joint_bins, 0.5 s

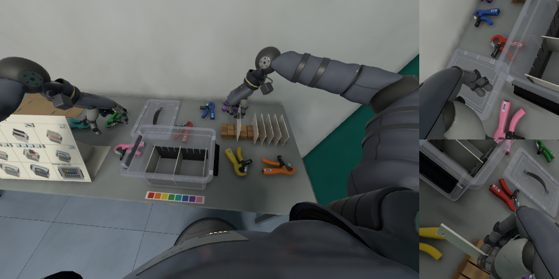R joints 93 57 -93 100 104 -70 -32, 505 -236 207, -9 -23 -97, 28 93 -24, 0, tips 15 35 125, 20 48 121, 4 47 118, -10 40 66, -21 39 59. L joints 84 58 -76 100 93 -74 -10, 532 244 245, -11 15 -98, -61 77 19, 75, tips 15 -2 124, 24 -92 125, 6 -92 125, -10 -40 66, -21 -39 59. Torso joints 679. Base. Camera 122 -18 621, 57 -14 -81, -24 -97 0

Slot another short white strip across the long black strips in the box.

160 103 134 159 135 120 192 0 128 128 128 128 128 128 128 128 128 128 128 128 128 128 128 128 128 128 128 128 128 128 199 128 128 128 128 128 128 128 128 128 128 128 128 128 128 128 128 128 128 128
